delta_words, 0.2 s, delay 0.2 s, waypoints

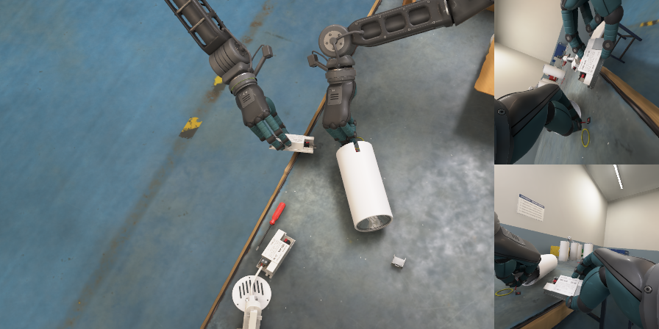R -18 1309 801, 56 67 -49, -5 -56 -83, 34, tips 16 22 124, 24 71 125, 6 71 125, -10 43 56. L 128 1328 798, 41 84 -36, 43 17 89, 0, tips 12 -43 124, 17 -52 125, 6 -45 63, -10 -43 56. Base. Camera 1352, -7 87 49, 100 8 0

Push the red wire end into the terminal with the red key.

R right 9 away 4 close 15t503528492i498486496m499488495r500499500 L right 2 up 1 away 3 tipaway 1 ccw 6 tipleft 7t504491496i502511496m500500500r500501500 B500500500
